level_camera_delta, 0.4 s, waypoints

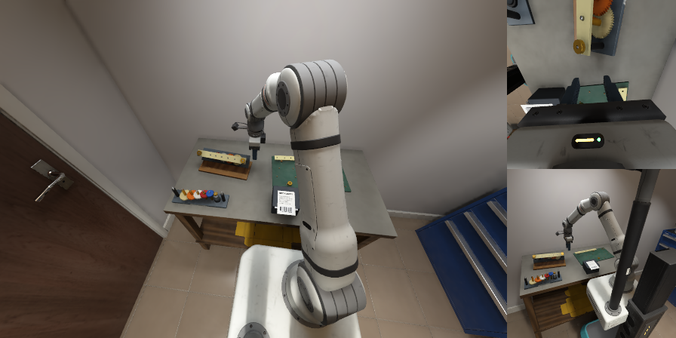R 8 583 575, 0 100 0, 8 0 100, 45. Base. Head 8 51. Camera 746, 0 77 63, 100 0 0

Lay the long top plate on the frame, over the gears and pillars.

R644518556500499500500 B500500500 E500500
